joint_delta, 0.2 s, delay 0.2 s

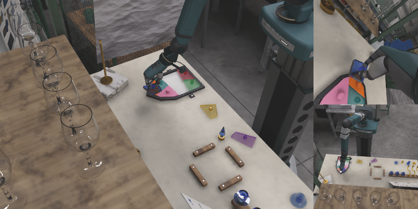R joints 15 63 102 -23 -13, 606 -139 95, 0 -14 -99, 100 -8 1, 6, tips 15 32 125, 16 59 126, 6 45 63. Torso joints 892. Camera 989 911 1151, -24 -64 -73, -93 37 -1

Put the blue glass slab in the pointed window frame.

R547490685329494494t501511497i501489497m500500500
